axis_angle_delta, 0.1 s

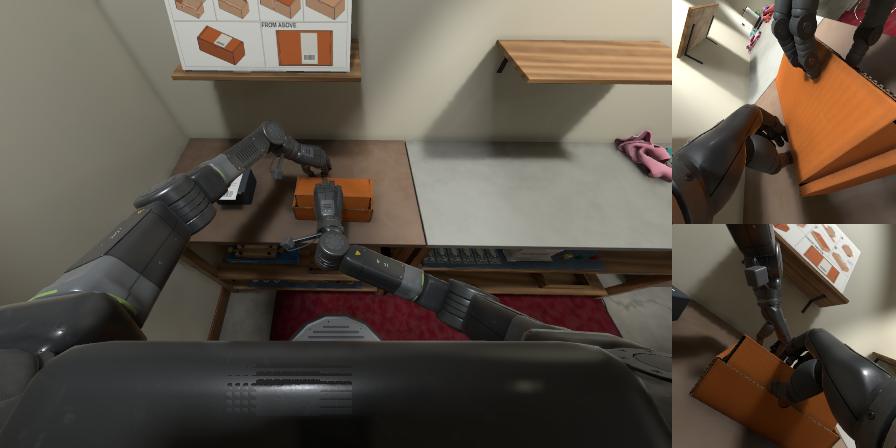R 482 42 871, 67 5 -74, 74 6 67, 32, tips 15 23 125, 21 71 126, 4 70 125, -13 68 122, -27 69 110. L 615 62 828, 22 -10 -97, -3 99 -11, 13, tips 15 -33 124, 21 -61 125, 4 -61 126, -12 -62 122, -28 -64 109. Base. Head 0 58. Camera 68 1 1410, 51 0 -86, 0 -100 0

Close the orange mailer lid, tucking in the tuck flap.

right position: -0.4 -0.1 -0.1; rotation: -0.10 0.99 0.08 9.7; gripper: 3.4; thumb: 0.0 -0.1 0.0; index: 0.0 0.2 -0.1; middle: 0.0 0.1 0.0; ring: 0.0 0.2 0.0; little: 0.0 0.2 0.0
left position: 0.0 0.0 0.0; rotation: 0.29 -0.35 -0.89 0.1; thumb: 0.1 0.0 0.0; index: 0.0 -0.1 0.0; middle: 0.0 -0.1 0.0; ring: 0.0 0.1 0.0
base: 0.0 0.0 0.0
